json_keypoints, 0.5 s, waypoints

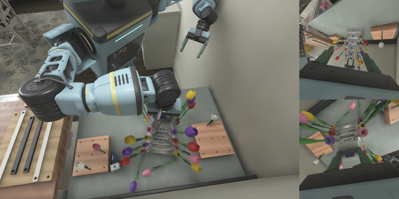R 525 -179 321, 1 0 -100, -79 -61 -1, 49. L 372 228 307, 14 -81 -57, 99 17 1, 90. Base. Camera 666 -377 853, -39 36 -85, 72 69 -3
{"right": {"points": [524.0, -178.7, 441.5, 552.8, -157.8, 321.8, 497.9, -199.7, 321.2]}, "left": {"points": [355.2, 324.8, 375.6, 426.5, 237.2, 307.4, 318.3, 218.9, 306.0]}, "base": [0.0, 0.0, 0.000]}

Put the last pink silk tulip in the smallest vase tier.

{"right": {"points": [523.5, -178.5, 453.0, 552.7, -157.9, 333.4, 497.8, -199.7, 332.7]}, "left": {"points": [355.3, 324.8, 375.4, 426.5, 237.2, 307.2, 318.3, 218.9, 305.9]}}
